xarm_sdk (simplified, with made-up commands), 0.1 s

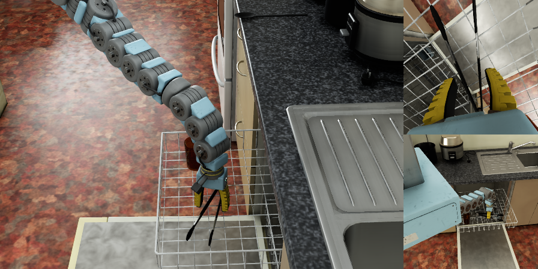R 337 -597 28, -2 -2 -100, -74 67 0, 61. Base. Camera -164 -1561 1109, 35 72 -60, 89 -45 -2
arm.set_servo_cartesian([337.4, -596.8, 28.2, -179.9, -1.5, -132.4])
arm.set_gripper_position(564)
base.move(0.0, 0.0, 0.0)

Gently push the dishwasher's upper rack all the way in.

arm.set_servo_cartesian([333.8, -594.8, 43.0, -179.1, -1.5, -132.5])
arm.set_gripper_position(196)
base.move(0.1, 0.0, 0.0)
